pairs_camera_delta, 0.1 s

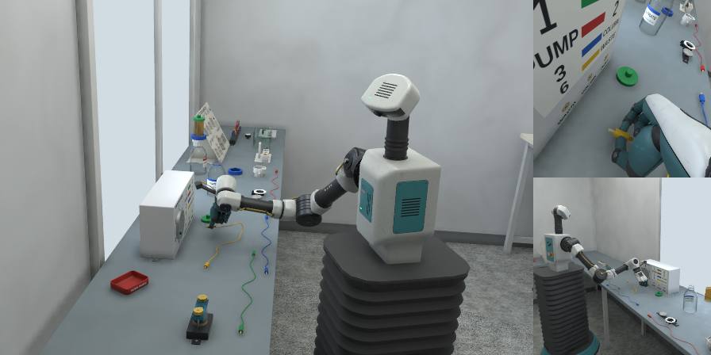R -216 199 2088, -30 94 15, 4 -15 99, 1, tips 17 34 107, 19 55 109, 6 46 62, -10 44 55, -23 42 50. Base. Camera 896, 5 -95 -32

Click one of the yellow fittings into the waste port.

position x=-14 y=-1 z=+1 rotation rx=+0.1 ry=+0.9 rz=+0.8 grip=-1 thumb thumb_x=+1 thumb_y=+12 thumb_z=-7 index index_x=+4 index_y=-17 index_z=-12 middle middle_x=+0 middle_y=+0 middle_z=-1 ring ring_x=+0 ring_y=+0 ring_z=+0 little little_x=+0 little_y=+0 little_z=+0 | base forward=+0 left=+0 turn_left=+0.0
